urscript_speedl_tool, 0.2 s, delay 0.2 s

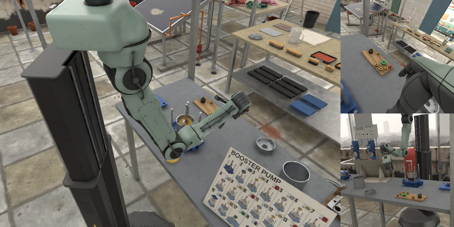R 292 856 956, -24 96 12, 55 4 83, 77, tips 20 -10 148, 20 120 150, 8 52 89, -13 48 79. Base. Camera 1049, 0 65 76, 100 0 0

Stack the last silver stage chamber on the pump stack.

speedl(in_tool([-0.147, 0.090, -0.010, -0.19, 0.03, 0.72]), a=5)
rq_move(84)
set_thumb([0.000, 0.000, 0.000])
set_index([0.000, 0.000, 0.000])
set_middle([0.000, 0.000, 0.000])
set_ring([0.000, 0.000, 0.000])
set_base([0.000, 0.000, 0.00])
